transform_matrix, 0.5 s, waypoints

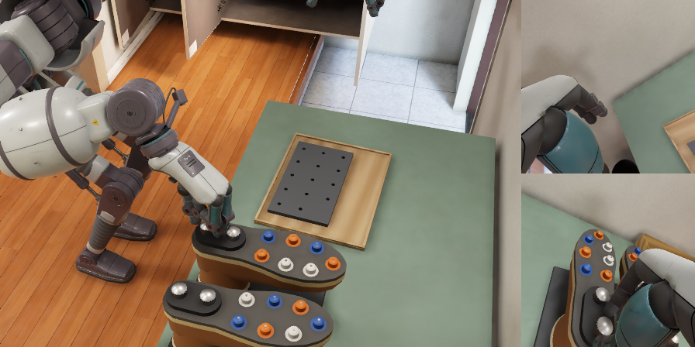R 625 -615 201, 0 -1 -100, 93 -37 0, 16, tips 21 32 153, 23 83 155, 9 55 83. L 760 -24 346, 0 0 -100, -100 0 0, 119, tips 22 14 152, 30 -130 154, 6 -130 154. Base. Camera 922 -1332 1052, -19 70 -69, 97 26 0
right matrix: 0.369 0.929 -0.001 0.625 0.929 -0.369 -0.015 -0.615 -0.014 0.005 -1.000 0.201; gripper: 0.016; thumb: 0.021 0.032 0.153; index: 0.023 0.083 0.155; middle: 0.009 0.055 0.083
left matrix: 0.001 -1.000 -0.001 0.760 -1.000 -0.001 -0.001 -0.024 0.001 0.001 -1.000 0.346; gripper: 0.119; thumb: 0.022 0.014 0.152; index: 0.030 -0.130 0.154; middle: 0.006 -0.130 0.154
base: 0.000 0.000 0.000

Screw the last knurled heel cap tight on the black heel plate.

right matrix: -0.464 0.886 0.010 0.627 0.886 0.464 0.000 -0.614 -0.005 0.009 -1.000 0.201; thumb: 0.021 0.031 0.153; middle: 0.009 0.054 0.092
left matrix: 0.000 -1.000 -0.002 0.760 -1.000 0.000 0.000 -0.024 0.000 0.002 -1.000 0.346
